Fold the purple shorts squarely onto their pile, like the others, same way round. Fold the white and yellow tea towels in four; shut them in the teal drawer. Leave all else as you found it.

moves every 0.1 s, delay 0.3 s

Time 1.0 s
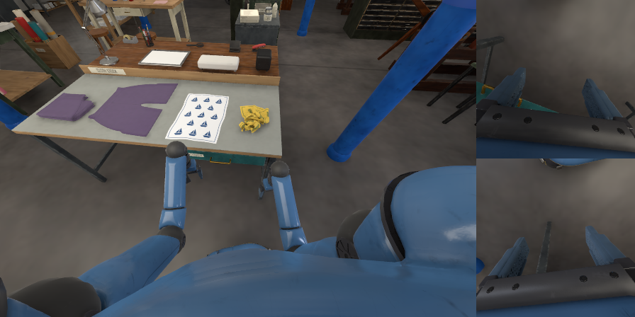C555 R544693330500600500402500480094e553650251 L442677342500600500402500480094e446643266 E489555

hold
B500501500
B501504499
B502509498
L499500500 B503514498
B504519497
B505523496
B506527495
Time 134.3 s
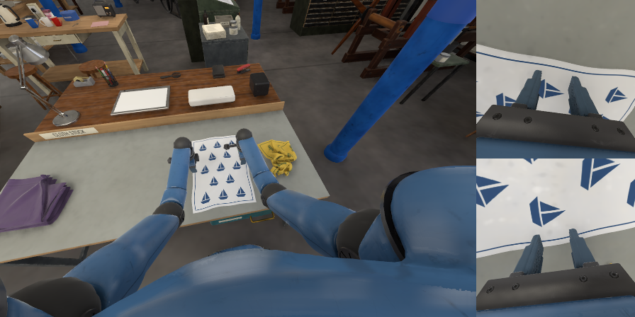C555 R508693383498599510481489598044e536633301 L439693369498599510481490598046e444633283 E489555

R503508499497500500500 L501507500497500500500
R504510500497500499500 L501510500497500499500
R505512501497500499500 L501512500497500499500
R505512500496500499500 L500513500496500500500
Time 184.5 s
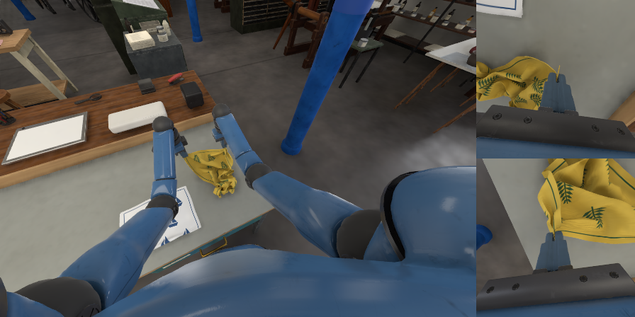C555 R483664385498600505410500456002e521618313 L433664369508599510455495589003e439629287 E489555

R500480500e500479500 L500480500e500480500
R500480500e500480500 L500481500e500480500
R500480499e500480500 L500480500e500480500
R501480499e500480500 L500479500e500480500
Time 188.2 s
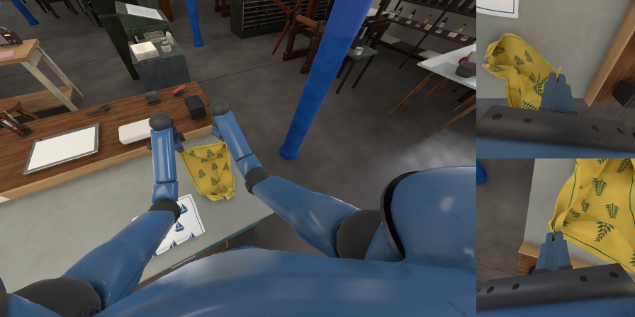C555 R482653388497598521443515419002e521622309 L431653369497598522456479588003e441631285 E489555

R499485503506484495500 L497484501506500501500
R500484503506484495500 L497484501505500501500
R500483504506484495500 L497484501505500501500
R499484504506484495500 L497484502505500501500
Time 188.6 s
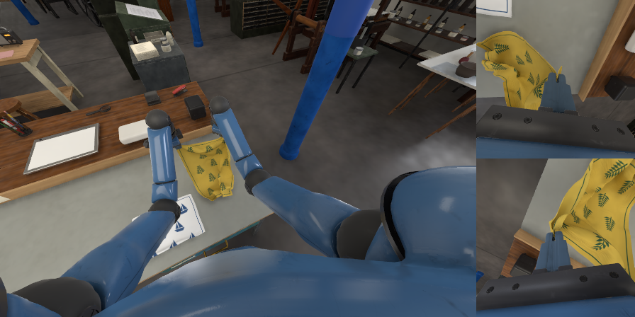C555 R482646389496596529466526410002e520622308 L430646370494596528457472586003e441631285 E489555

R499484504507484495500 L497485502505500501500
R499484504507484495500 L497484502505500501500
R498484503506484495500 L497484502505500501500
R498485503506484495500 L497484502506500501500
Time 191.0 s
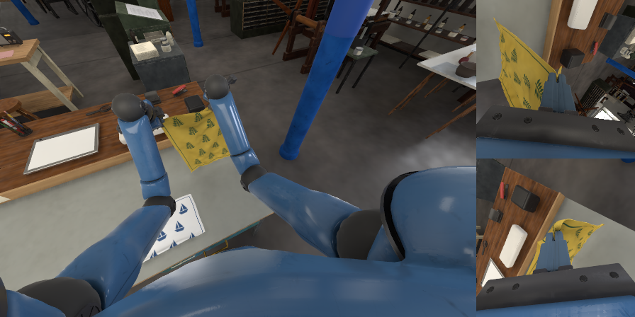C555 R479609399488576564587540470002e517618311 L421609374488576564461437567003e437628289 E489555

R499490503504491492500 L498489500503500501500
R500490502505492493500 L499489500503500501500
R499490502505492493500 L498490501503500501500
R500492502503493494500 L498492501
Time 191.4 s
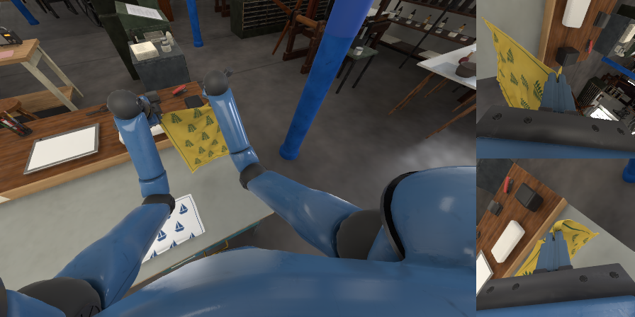C555 R478604400487574566593532482002e516616312 L421605375487574566461435565003e436626290 E489555

R500493501502495495500 L498494500502500500500
R500496501502497497500 L499496500
R500497501502498498500 L500497500
hold
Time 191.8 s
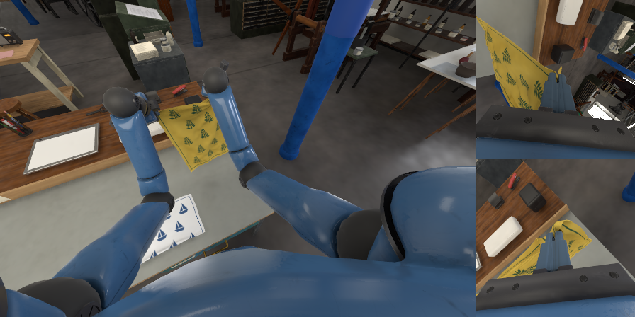C555 R478600401486571569598522497002e515615312 L420600375486571570462431562003e436625292 E489555

hold
L499499499
hold
hold
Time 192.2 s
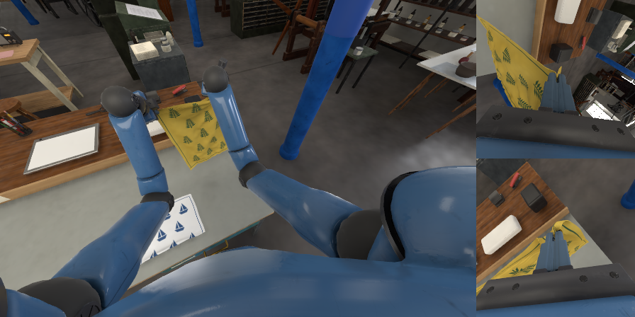C555 R478599402486569571598519501002e515615312 L420599375486570570462431561003e436625292 E489555

hold
hold
hold
hold
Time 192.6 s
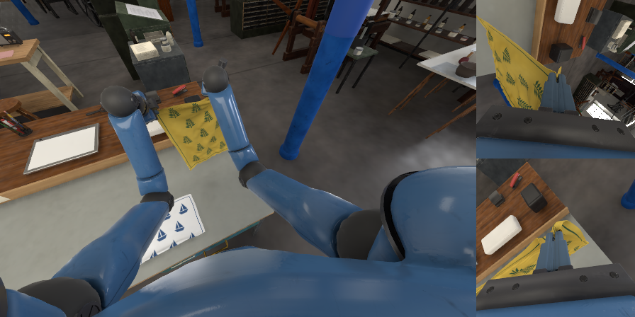C555 R478599402486569571598519501002e515615312 L420599375486570570462431561003e436625292 E489555

B500502500
B499506501
B498512503
B497517504
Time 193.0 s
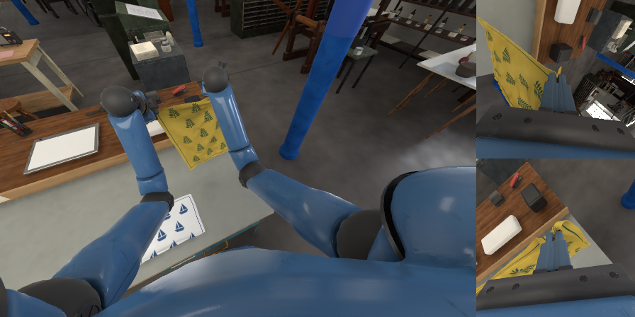C555 R478599402486569571598519501002e515615312 L420599375486570570462431561003e436625292 E489555

R497499498500500499500 B496521505
B495524506
B494528507
R500499499 B494532508
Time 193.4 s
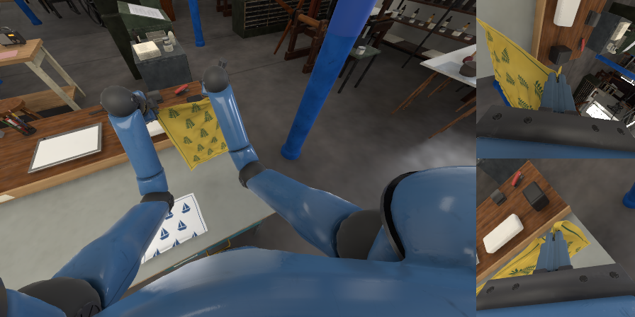C556 R477599401486570570598519501002e513615312 L419598375486570570462431561003e433625291 E489555

B493536509
B492539509
B492543510
B492545511
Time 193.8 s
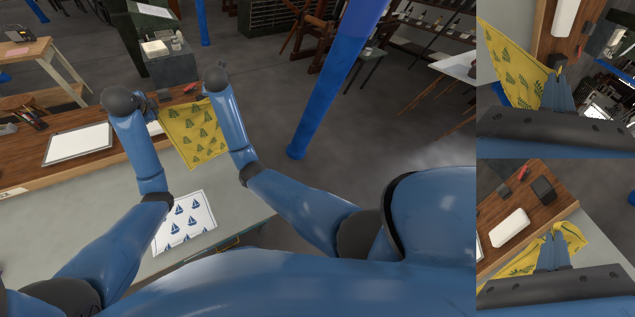C555 R478599401486570570598519501002e515615312 L419598375486570570462431561003e435625292 E489555

B491547512
B490550512
B489552512
B489553513
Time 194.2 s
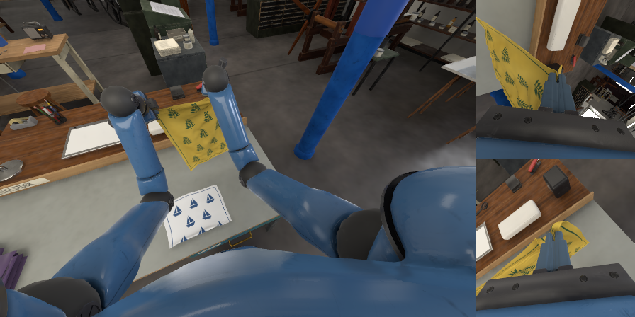C555 R478599401486570570598519501002e515615313 L420598375486570570462431561003e435625292 E489555

B489554514
B489555514
B489556513
B489556513
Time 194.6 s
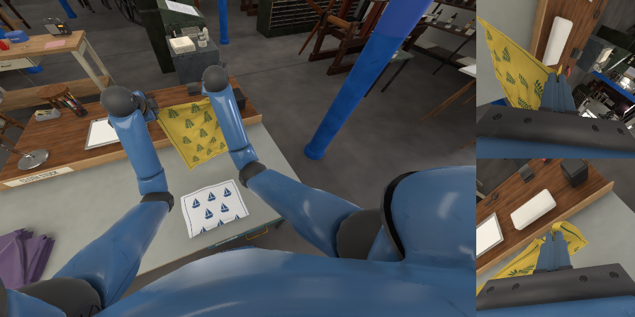C556 R478599401486570570598519501002e515615312 L420599375486570570462431561003e435625292 E489555

B489555513
B489554514
B489554513
B490552513
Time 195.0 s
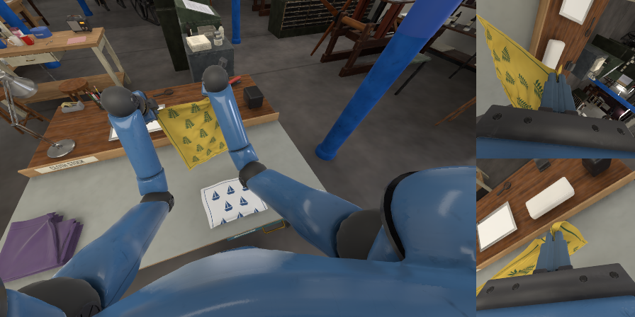C555 R478599401486570570598519501002e515615313 L420599375486570570462431561003e436625292 E489555

B490550512
B491548512
B491546511
B492543511
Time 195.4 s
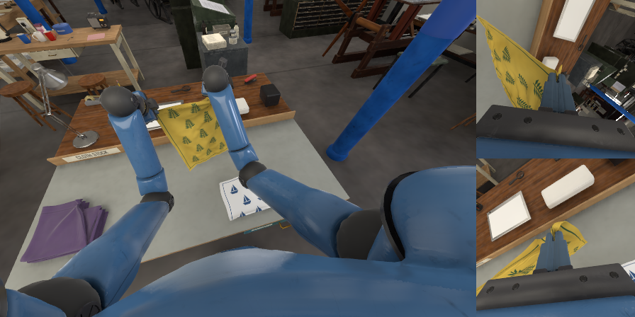C555 R478599402486570570598519501002e515615313 L420599375486570570462431561003e436625292 E489555

B492540510
B493537509
B493534508
B494530507
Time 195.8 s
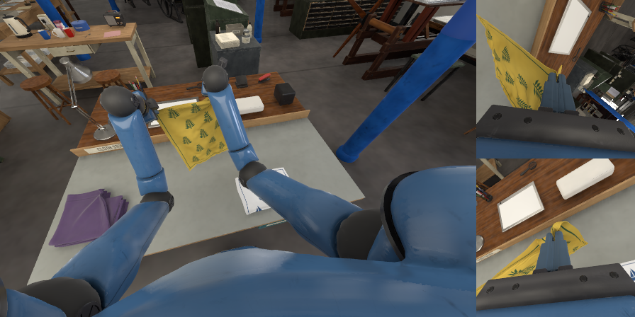C555 R478599401486570570598519501002e516615313 L420599375486570570461431561003e436625292 E489555

B495526506
B496521505
B497517504
B498513503
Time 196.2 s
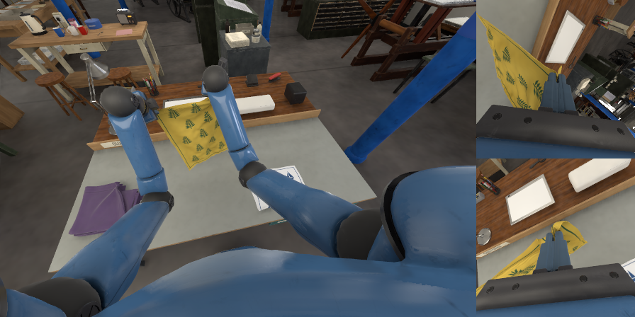C555 R478599402486570570598519501002e516615313 L420599375486570570461431561003e436625292 E489555

B498509502
hold
hold
hold
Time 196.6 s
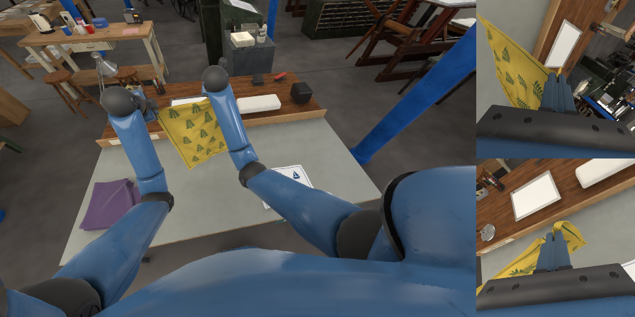C555 R478598402486570570598519501002e516615313 L420599375486570570461431561003e436625292 E489555

hold
hold
hold
hold
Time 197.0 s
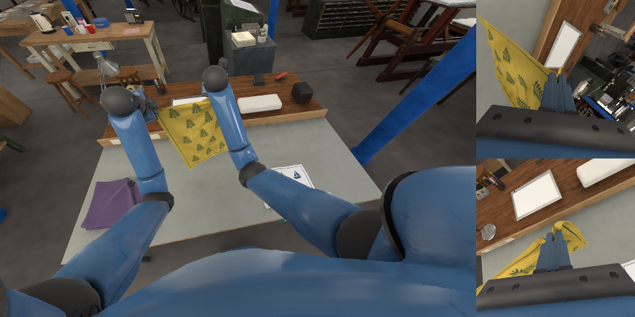C555 R478598402486570570598519501002e516615313 L420599375486570570462431561003e436625292 E489555

hold
hold
hold
hold
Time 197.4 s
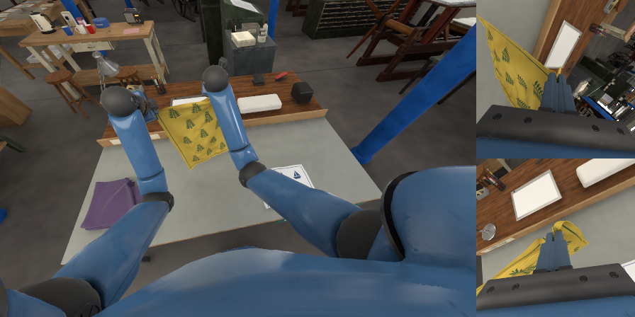C555 R478599401486570570598519501002e515615313 L420599375486570570462431561003e436625292 E489555

hold
hold
hold
hold
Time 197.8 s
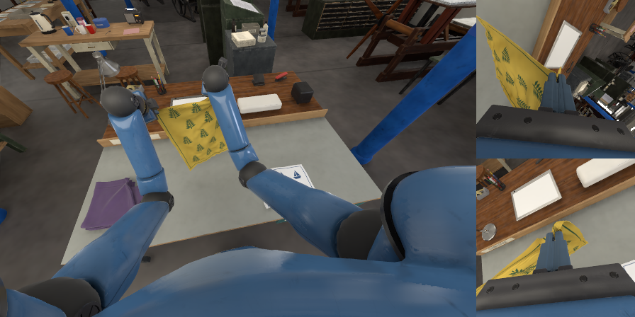C555 R478599401486570570598519501002e515615313 L420598375486570570462431561003e435625292 E489555

hold
hold
hold
hold
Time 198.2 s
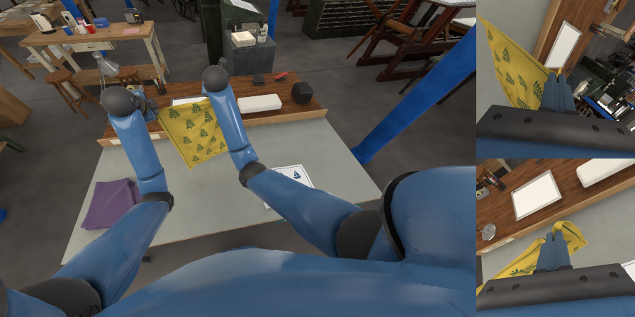C555 R478599401486570570598519501002e515615313 L420599375486570570462431561003e436625292 E489555

hold
R501500501 L500500502
R502500503501500500500 L501499504501501501500
R505501507502500500500 L502499508501501502500
R508502510503500500500 L504500513501501503500
R510503514504500500500 L505499518502502504500
R511504518504500501500 L505499522502503504500
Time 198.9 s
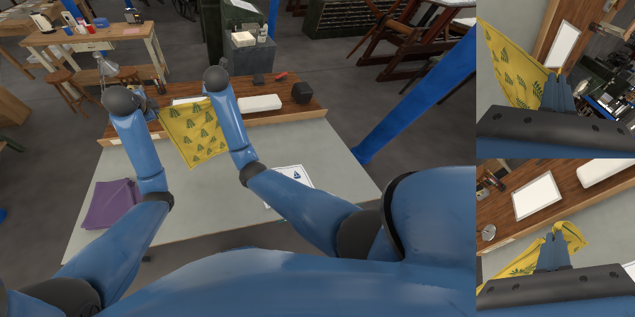C555 R478599403486569571598519501002e516615313 L420598377486569571463430561003e436625292 E489555

R509504519504500501500 L504499523503503504500
R508505518504500501500 L504499523503503504500
R507504518505500501500 L504499523503503504500
R506504518505499501500 L503499522503503505500
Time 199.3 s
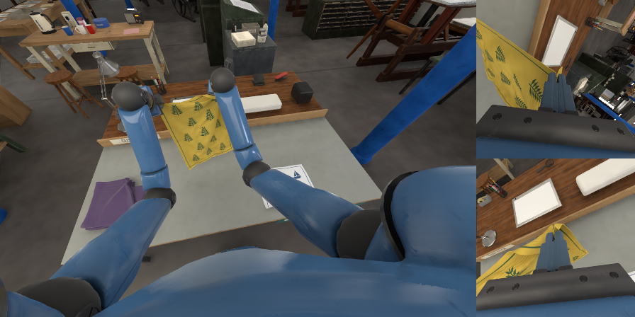C555 R483600410486565574598520502002e519616314 L422598385485566573469427560003e437623294 E489555

R505504517505499501500 L502500522503503505500
R504505517504500501500 L502500522503503504500
R502505517504500501500 L501500521503503504500
R501504518505500500500 L500499521502503504500
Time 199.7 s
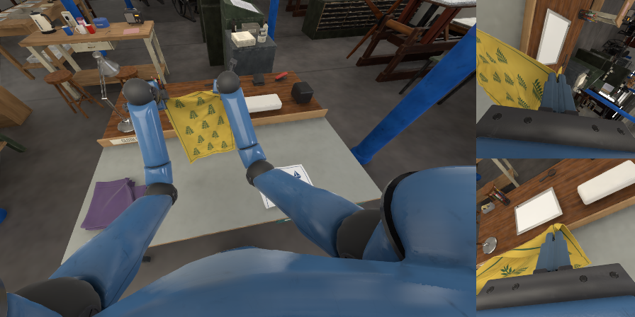C555 R486603418484560578598521504002e522617315 L423598396484562577477422558003e439621297 E489555

R499504519505500500500 L500499521502503504500
R497504521504500501500 L499500521503503504500
R496505523504500501500 L498500522504502504500
R496504523504500501500 L498501522504501503500
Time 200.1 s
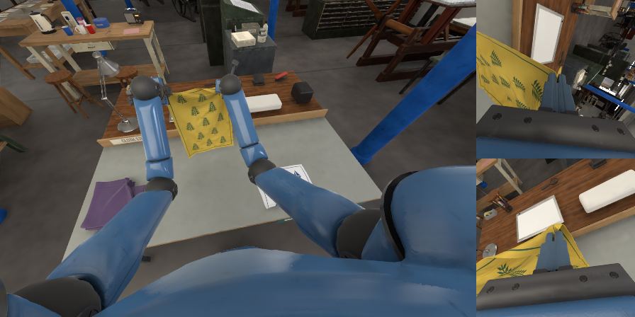C555 R486605426484555582598521505002e523616316 L423598406484559579484419557003e439618299 E489555

R495505523504500501500 L497503524505500501500
R495505522505500501500 L495504525505500501500
R495506519505500501500 L494505525505500501500
R495506516504499501500 L495506525505500501500
